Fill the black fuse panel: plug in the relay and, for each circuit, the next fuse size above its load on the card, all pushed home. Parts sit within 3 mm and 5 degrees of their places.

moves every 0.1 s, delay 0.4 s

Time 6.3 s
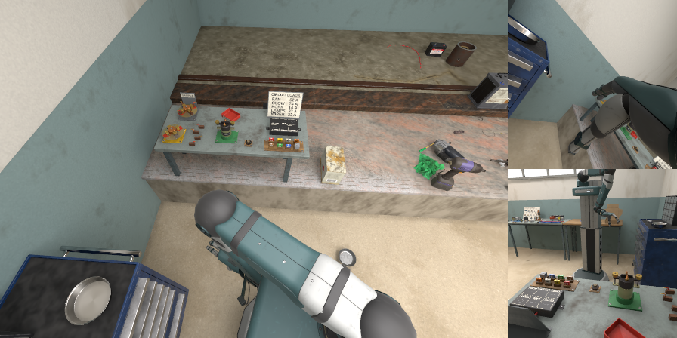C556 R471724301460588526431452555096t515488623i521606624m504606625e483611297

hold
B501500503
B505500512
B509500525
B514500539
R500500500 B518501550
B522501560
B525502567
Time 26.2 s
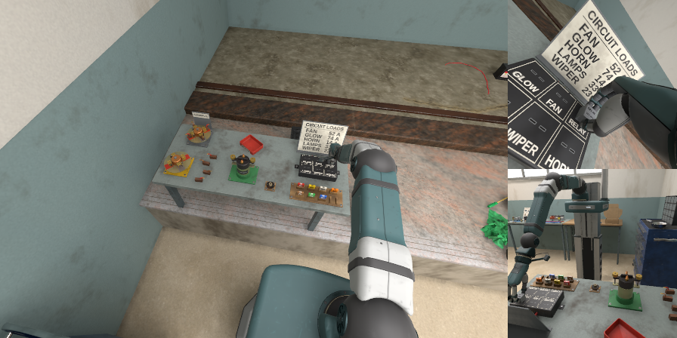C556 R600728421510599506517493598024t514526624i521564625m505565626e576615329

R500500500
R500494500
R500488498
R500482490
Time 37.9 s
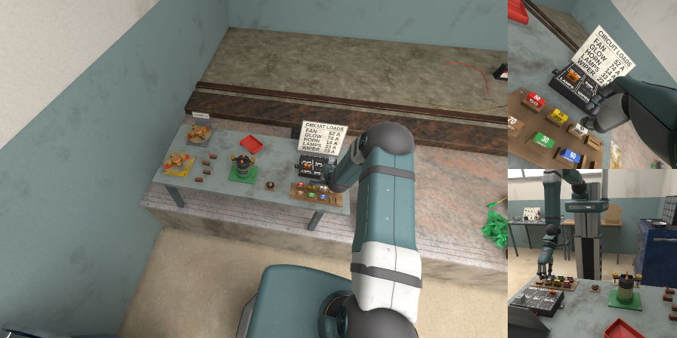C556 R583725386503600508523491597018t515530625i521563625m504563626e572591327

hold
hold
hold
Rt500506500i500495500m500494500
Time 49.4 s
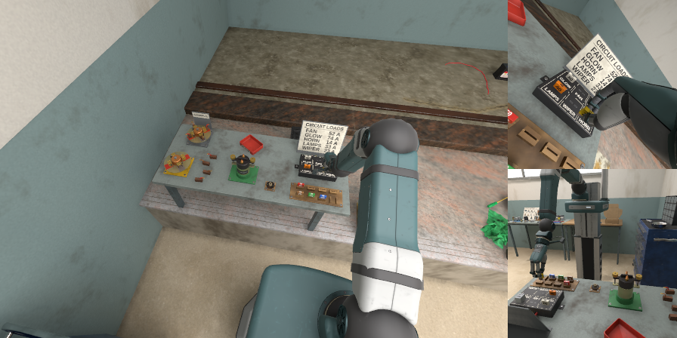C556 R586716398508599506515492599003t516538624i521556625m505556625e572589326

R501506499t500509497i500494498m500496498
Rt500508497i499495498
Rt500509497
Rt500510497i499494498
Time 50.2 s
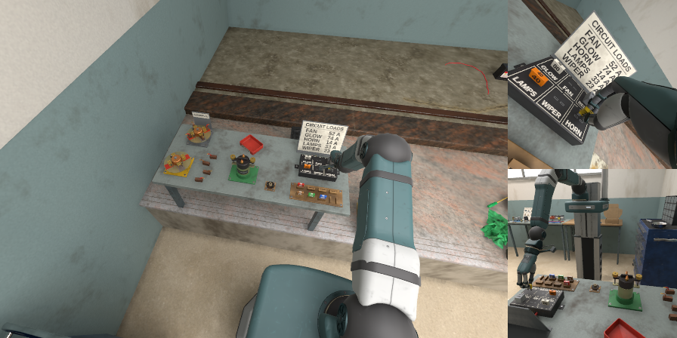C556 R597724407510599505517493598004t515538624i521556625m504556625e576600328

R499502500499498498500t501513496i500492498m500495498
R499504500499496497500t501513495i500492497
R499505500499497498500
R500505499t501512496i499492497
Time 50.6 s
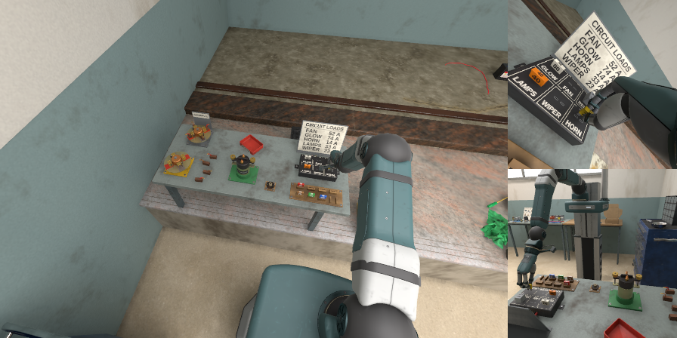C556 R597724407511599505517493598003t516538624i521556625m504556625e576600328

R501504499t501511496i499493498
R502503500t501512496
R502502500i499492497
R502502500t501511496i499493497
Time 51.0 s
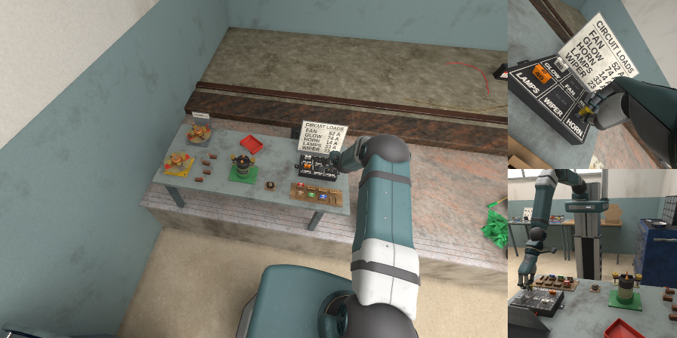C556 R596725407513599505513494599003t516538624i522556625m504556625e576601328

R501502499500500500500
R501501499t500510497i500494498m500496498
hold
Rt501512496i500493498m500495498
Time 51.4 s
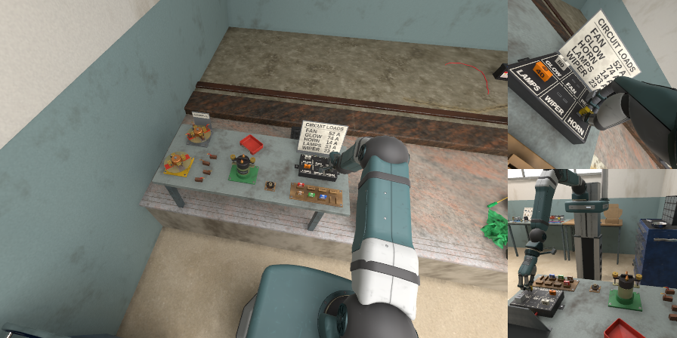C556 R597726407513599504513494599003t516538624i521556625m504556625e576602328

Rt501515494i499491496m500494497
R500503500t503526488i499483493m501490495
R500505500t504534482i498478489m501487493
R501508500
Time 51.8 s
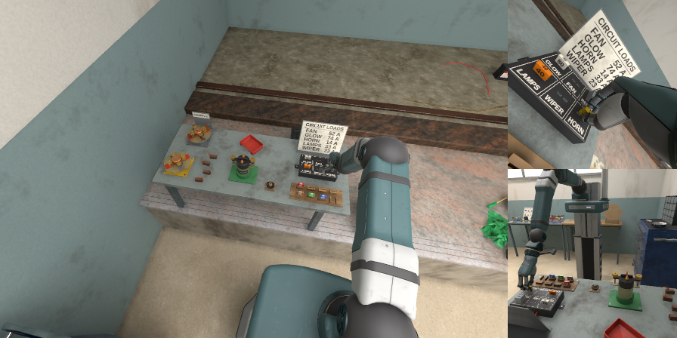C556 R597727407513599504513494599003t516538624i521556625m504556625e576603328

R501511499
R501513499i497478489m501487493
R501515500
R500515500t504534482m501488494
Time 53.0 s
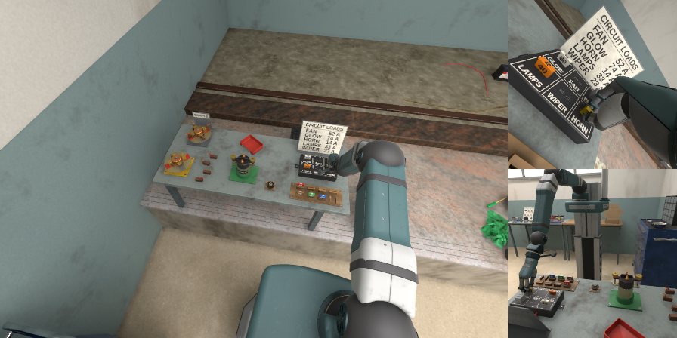C556 R598730409513599506513493599001t515539623i521555625m505555624e577607330

R500498500
hold
hold
Rt502518493i500488495m500493497
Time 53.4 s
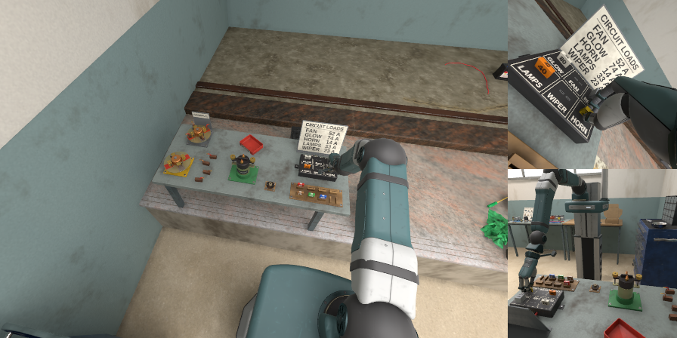C556 R597729407513599504513494599002t515539623i521556625m505555625e576605329

Rt500501500i500499500m500499500
Rt500498500i500502500m500502500
Rt500497500i499504500m500504500
Rt500494500i500507500m500507500
Rt500493500i500507500
Rt500495500i500503500
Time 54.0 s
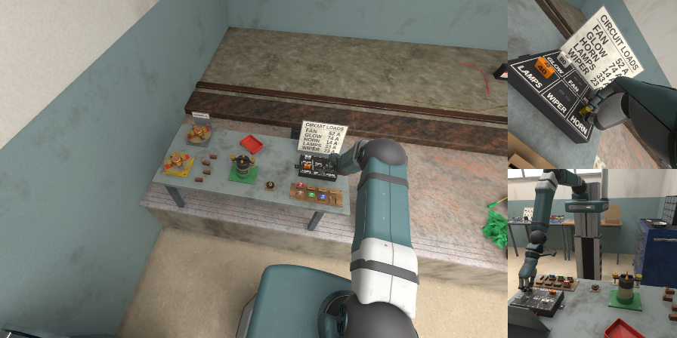C556 R597729407513599504513494599003t515538624i521556625m505556625e576605329

Rt500498500m499501500
R500497500
R500492500
R499484496
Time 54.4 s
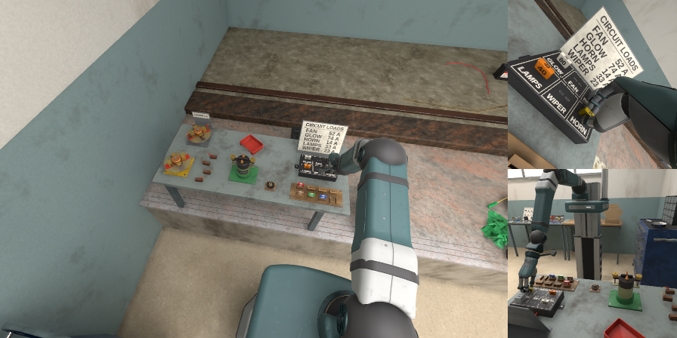C556 R597728407513599504513494599016t515532624i521563625m505562626e576604329

R496477489500501501500
R491478477
R484491462501502502500
R480503452501502503500
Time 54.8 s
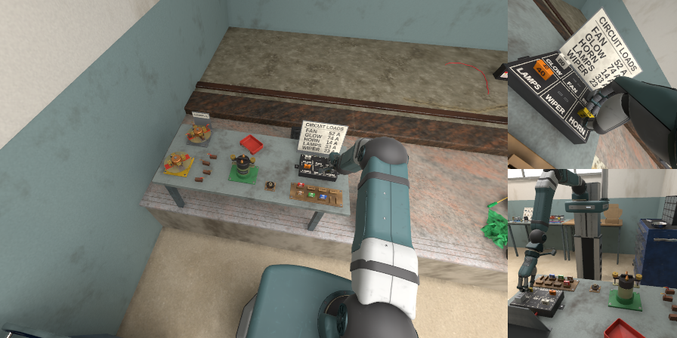C556 R597727407513599505513494599018t515530624i521563625m504563626e576603328

R479507449501503503500
R480510451501502503500
R481513454501502503500
R485519464501502502500
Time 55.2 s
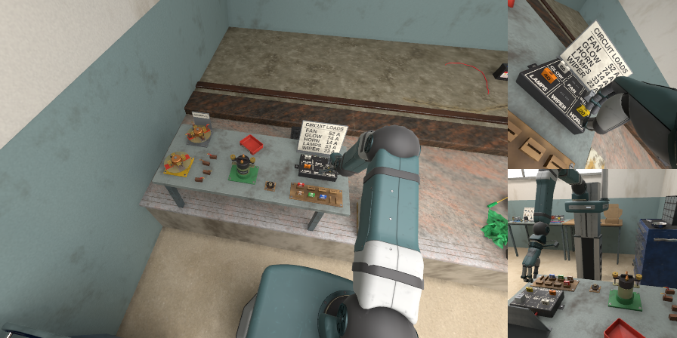C556 R593720398512599505515493599018t515530624i521563625m504563626e575591326

R492525480
R497524492
R499518498
R499510499
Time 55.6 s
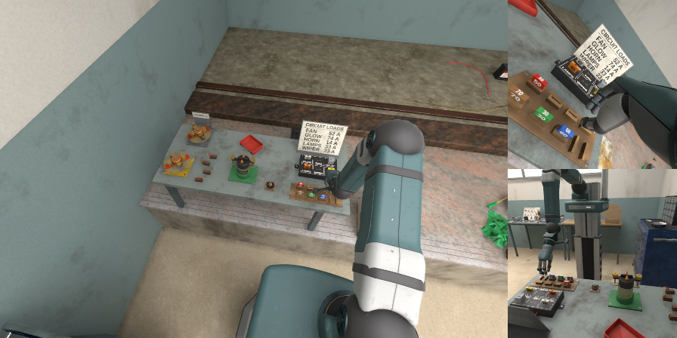C556 R585724378508599507519491598018t515530624i521563625m504563626e574588326

hold
hold
hold
Rt500505500i500496500m500494499
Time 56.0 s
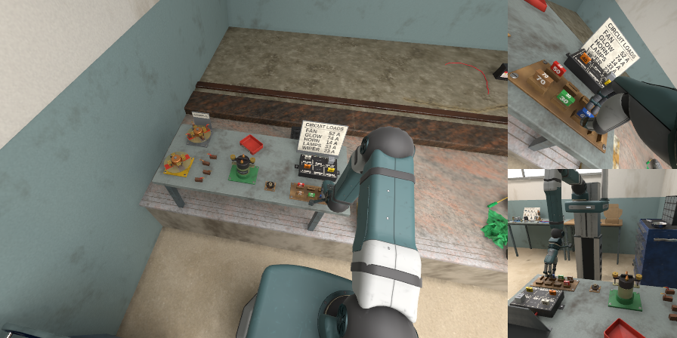C556 R582733372507599508520491598018t515530624i521563625m504563626e574595327

hold
Rm500495500
Rt500504500i501496500m500497500
Rt500503499i500498500m501500500
Rt500502500i500497500m500499500
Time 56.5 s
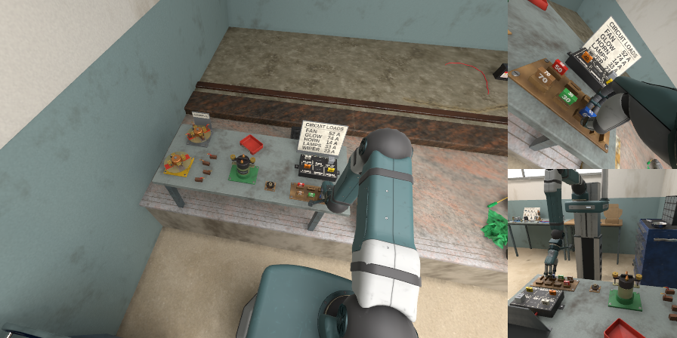C556 R582733372507599508519491598014t515532624i521561625m504560625e574596328

Rt500504499i500498499m500498499
Rt501509497i500494498m500496499
Rt501514495i499492497m500495498
hold
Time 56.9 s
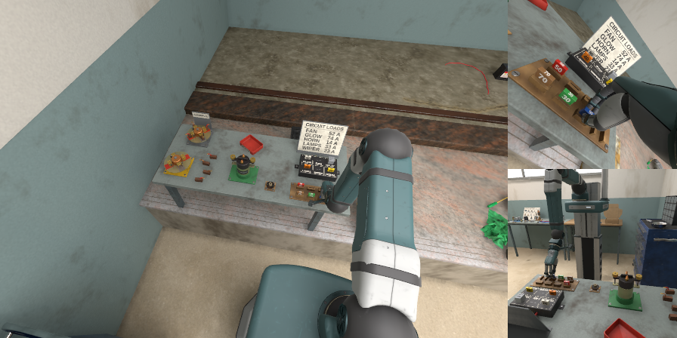C556 R582733372507599508519491598007t515536624i521558625m504557625e574596328

R500498500i499491497m500495498
R500495500
R500489500
R500481500
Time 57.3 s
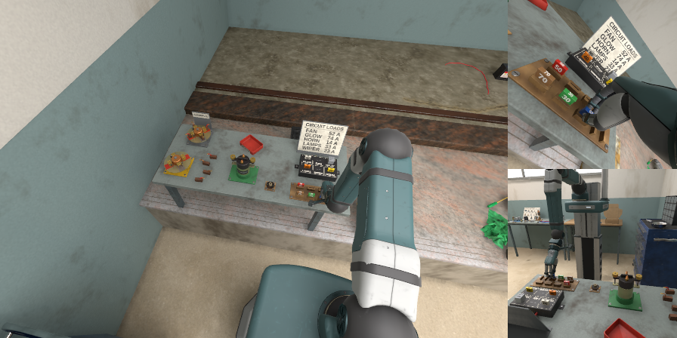C556 R582733372507599508519491598003t515538623i521556625m504556625e574596328

R501472503
R501465508500500501500
R501468521
R502478537
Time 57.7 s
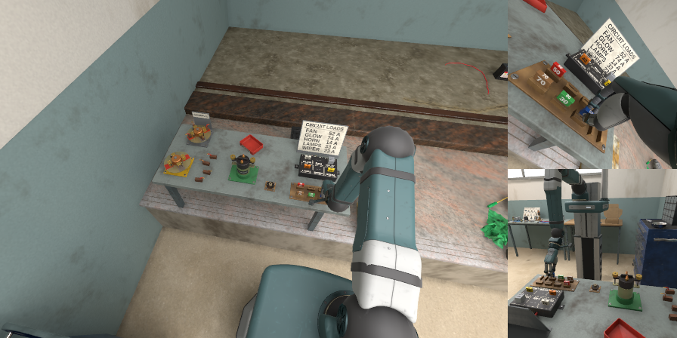C556 R582730372507599508519491598003t515538624i520556625m504556625e574594327

R503489549499499501500
R504496554
R504499554500499501500
R503499554
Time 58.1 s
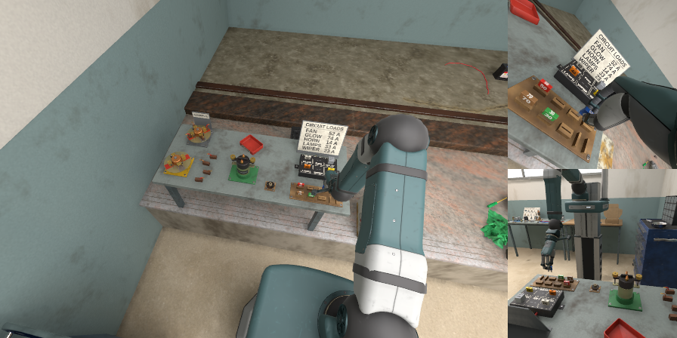C556 R583719376506599508520491598003t515538624i520556625m504556625e572583324

R503500554
R503500554500499500500
R503506547
R502515534501500500500
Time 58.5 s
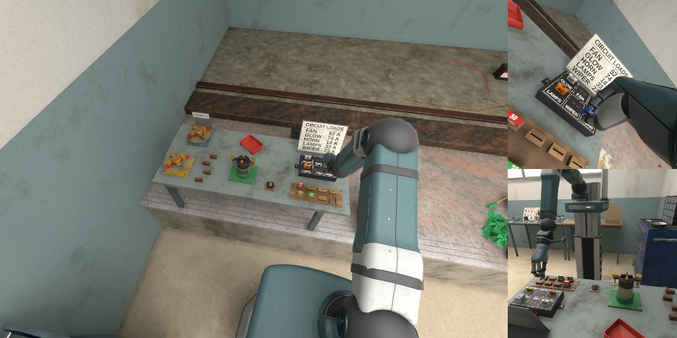C556 R584716397505600507519493598003t515538624i520556625m504556625e571587326

R501520519
R500517507501500500500
R500511501
R500506499
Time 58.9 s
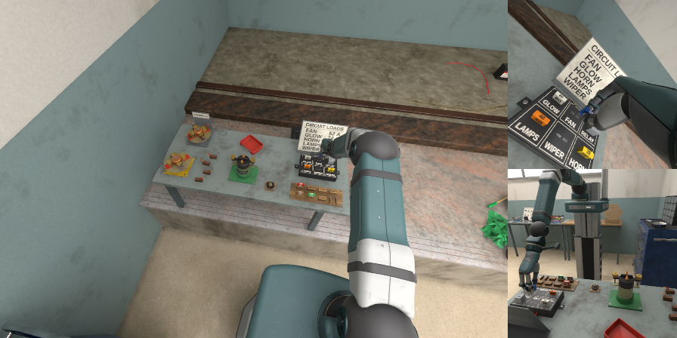C556 R585717421504600506517494598003t515538624i520556625m504556625e570600329

R500503500
hold
hold
hold
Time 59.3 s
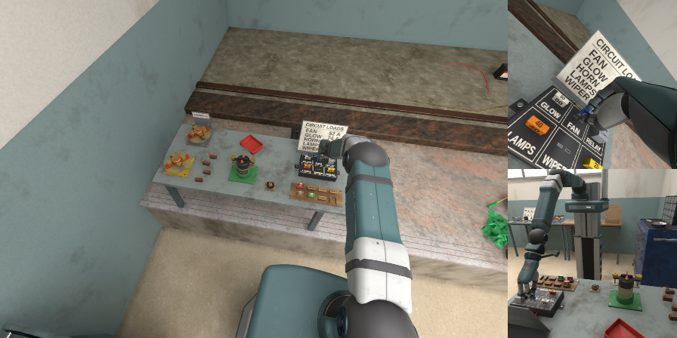C556 R586724424504600507517493598003t515538624i520556625m504556625e570610331

R499501500499497498500
R499503500499495496500
R499505500499496497500
R499505500
R500504500
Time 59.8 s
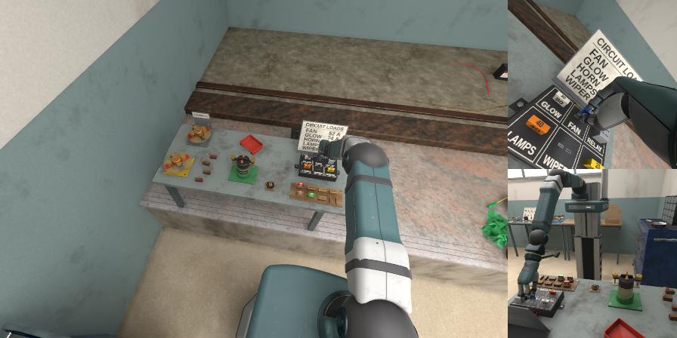C556 R585724424504600507517493598003t515538624i520556625m504556625e570611331

R501503500
hold
hold
Rt500513496
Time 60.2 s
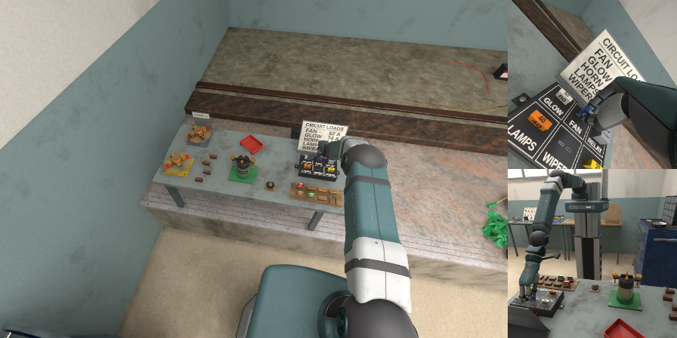C556 R585726424507600506512493599003t515538624i520556625m504556625e569613331

hold
R500502500t500516494i500489495m501494497
R500503500t502527487i499482491m501490495
R500505500t503533483i499478489m501488494
R500509500t504533483i500478489m500487494
R500512500i503477489
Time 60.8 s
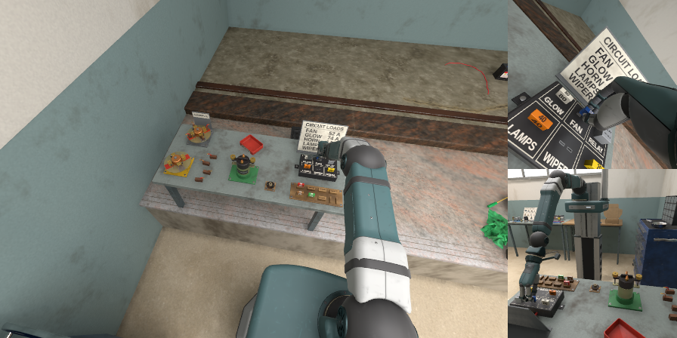C556 R585726424507600506512493599003t515538624i520556625m504556625e569613331

R500514500i500478489
R500516499t504533482m502488494
R500518499t506534481
R500516500
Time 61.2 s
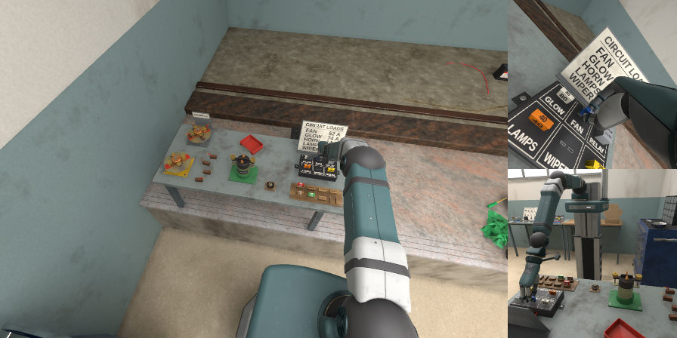C556 R585728424507600506512493599002t514539623i520555624m504555625e569615331

R500517500
R500516500
R500511499
R500505499
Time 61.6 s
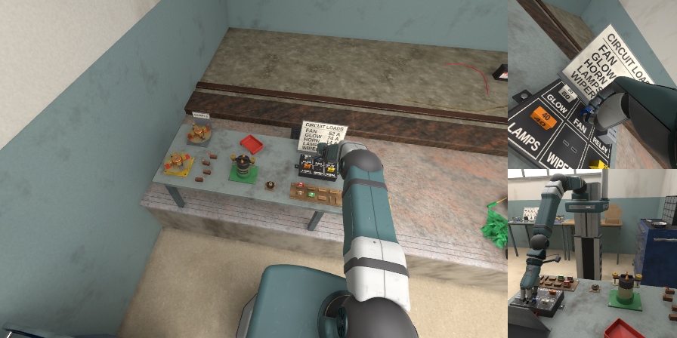C556 R586730425507600507512493599001t514539623i520555624m503554624e570617332

R500501500
R500498500
R500497500
hold
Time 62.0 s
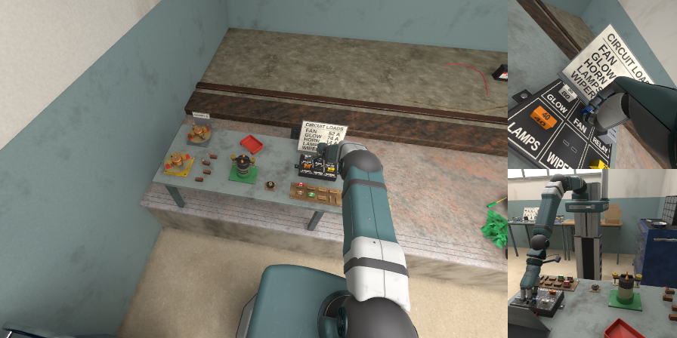C556 R586730426507599507512492599001t515539623i520555624m503554624e570617332

hold
Rt502518493i500489495m501494497
Rt500501500i500499500m500499500
Rt500498500i500502500m500502500
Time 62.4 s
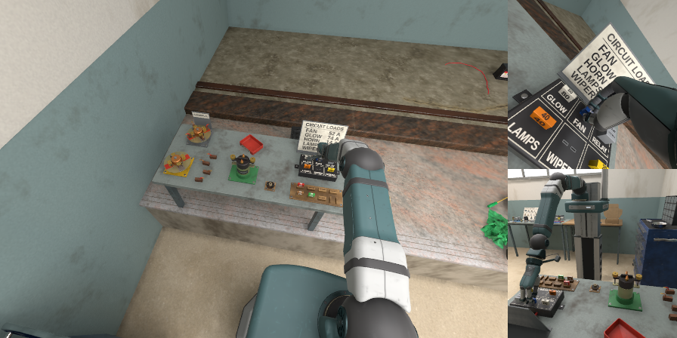C556 R585729424507600506512493599001t515539623i520555624m503555625e569616331

Rt500497500i500504500m500504500
Rt500495500i500507500m500508500
Rt500494500i501507500
Rt500496500i501504500m501504500
Ri501501501
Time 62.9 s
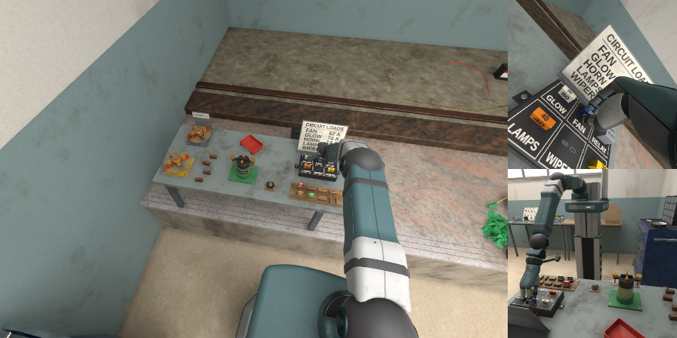C556 R585729424507600506512493599006t515536624i520557625m503556625e569616331

R500497499
R500492499
R499483496t500500501
R497476488
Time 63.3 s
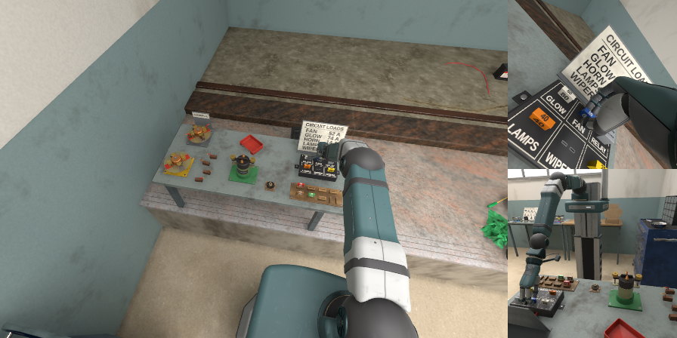C556 R585728424507600506512493599018t515530624i521563625m504563625e569615331

R492477475
R487490459500501501500
R484501449501501502500
R483506445
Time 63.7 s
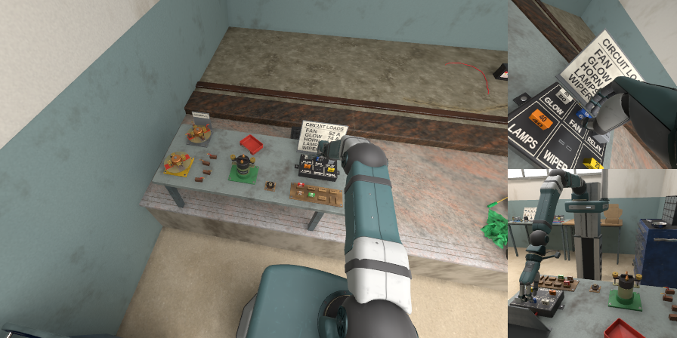C556 R585724423507600506512493599018t515530624i521563626m504563625e569611331

R482506445500501502500
R482506445500501502500
R483508447500501502500
R484511450
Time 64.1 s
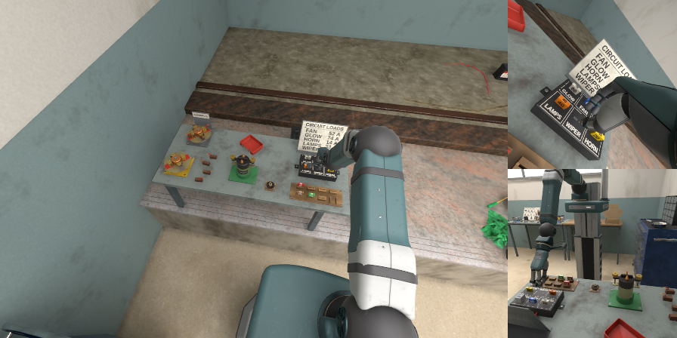C556 R581720409506600507513492599018t515530625i521563626m504563625e568595329

R487517461500500501500
R493524477500500501500
R497525491
R499519498
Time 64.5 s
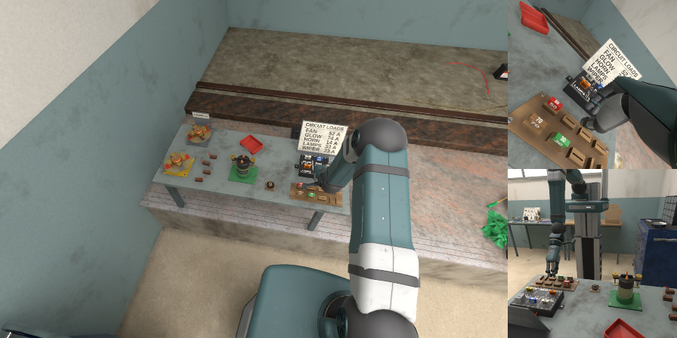C556 R573722386504600508514491599018t515530625i521563626m504563625e566588327

R500511500
R500504500
hold
hold
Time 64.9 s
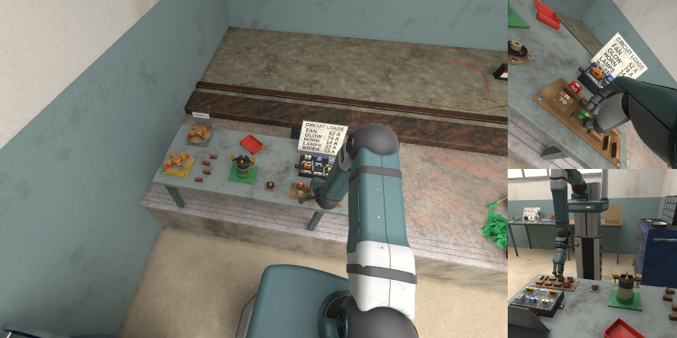C556 R570732374502600509515491599018t515530625i521563626m504563625e566593329

hold
Rt500506500i500494500m500495500
hold
Rt500506500i500494500m500495500
Rt501503499i500497499m500499500
Rt501508497i500494498m500498499
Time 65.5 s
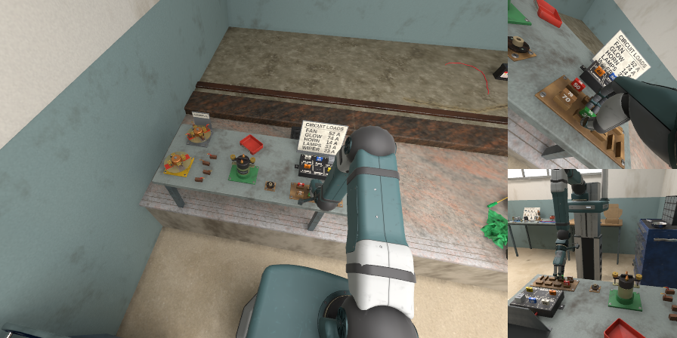C556 R570733374502600508515491599018t515530625i521563626m504563625e566596329

Rt501513495i500491496m500496498
R500498500t501515495i499490496m500495498
R500495500
R500489500
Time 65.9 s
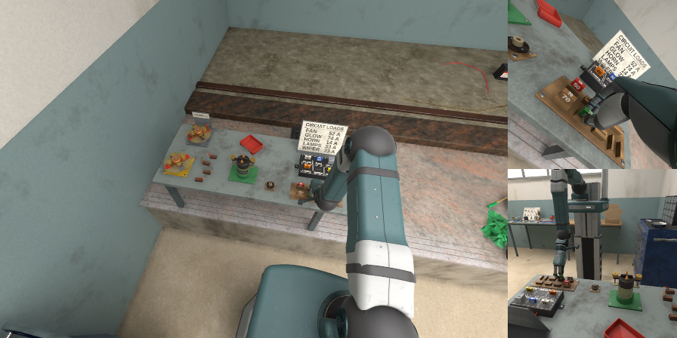C556 R570733374502600508515491599007t515536625i521557626m504558625e566596330

R500482500t502514495
R501474502
R502467505
R506468516
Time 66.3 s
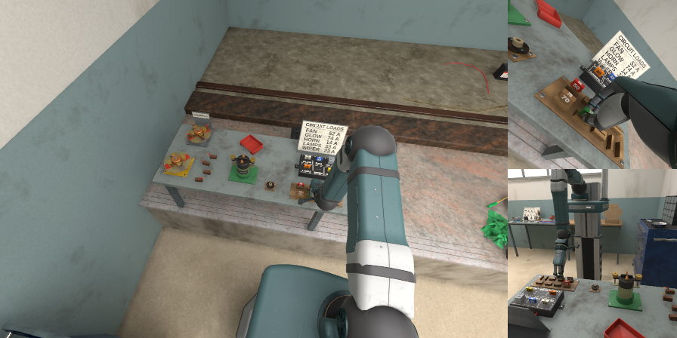C556 R570733374502600508515491599003t515538624i521556625m504557625e566595329

R512476532499501500500
R517487543
R518494549499501499500
R518499549
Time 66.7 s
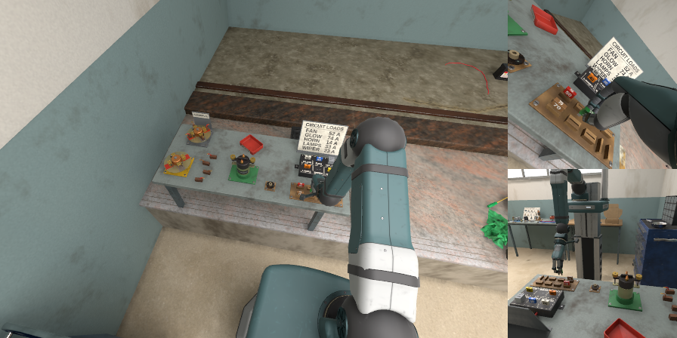C556 R570724375502600509515491599003t515538624i521556625m504557625e565586327

R519500548500501499500
R516506540
R511515529
R506520516
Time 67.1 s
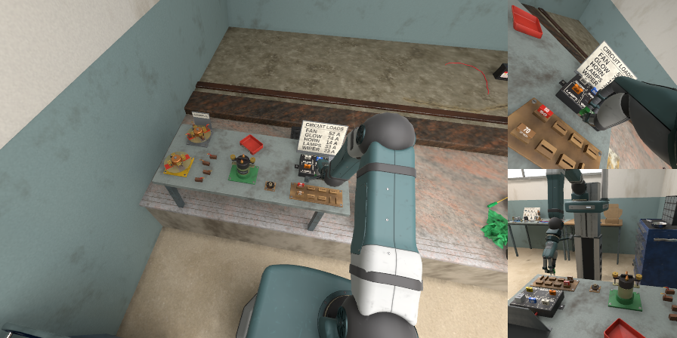C556 R575716389503600507516492598003t515538624i521556625m504557625e567584326

R503517506
R501511500
R500506499
hold
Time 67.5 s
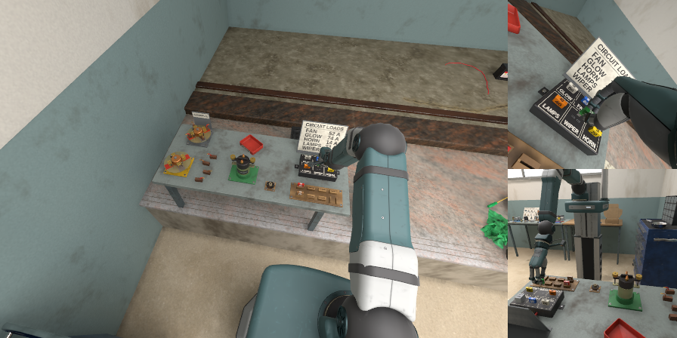C556 R582719408504600506517493598003t515538624i521556625m504557625e569594328

hold
Rt501513496
hold
hold
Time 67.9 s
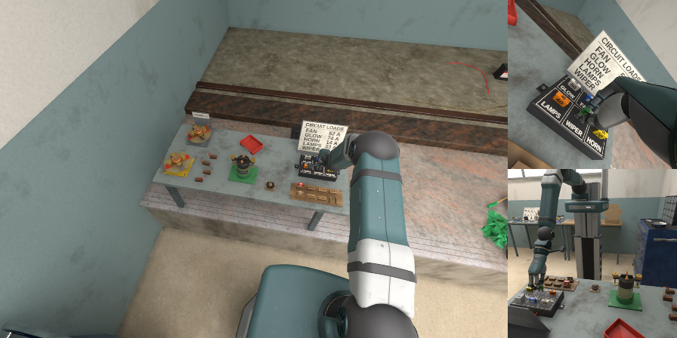C556 R583724410504600507517493598003t515538624i521556625m504557625e569600330

R501502499501502501500
R501504498501503502500t501511496i500492497
R501505498t501510496i500493498
R501505500t501509497i500494498m501497498
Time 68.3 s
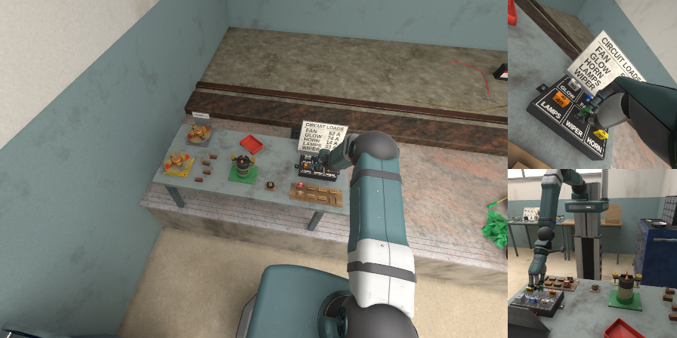C556 R583724410504600507517492598003t515538624i521556625m504557625e569600330

R500505500t501508497
R499504500
Rt501510497i499493498
Rt501513496i499491497m500496499
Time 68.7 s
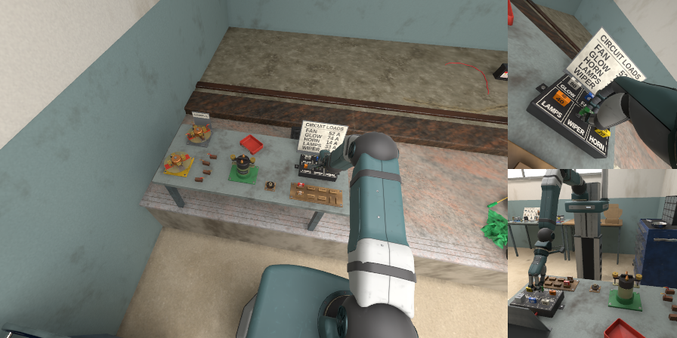C556 R583725409503600508520492598004t515538624i521556625m504557625e570601330

Rt501514495
hold
Rt501516494i500489495m500495497
R500503500t503526488i499481492m500491496
